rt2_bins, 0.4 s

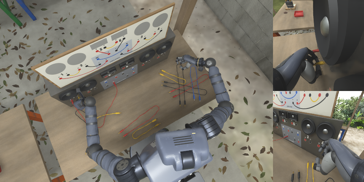R 507 -405 205, 14 57 -81, 93 21 31, 11, tips 17 29 106, 18 65 108, 6 43 74, -10 40 66, -22 40 59. L 644 353 116, 57 -12 -81, 9 -97 21, 0, tips 15 -38 105, 18 -58 108, 7 -46 62, -11 -43 56, -22 -42 51. Base. Camera 171 118 1355, 25 -13 -96, -47 -88 0

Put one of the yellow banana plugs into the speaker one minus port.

0 128 128 128 128 128 128 226 128 128 128 128 128 128 128 128 128 128 128 128 128 128 128 122 128 128 128 128 123 242 125 144 136 125 111 137 128 128 128 128 128 128 128 128 128 128 128 128
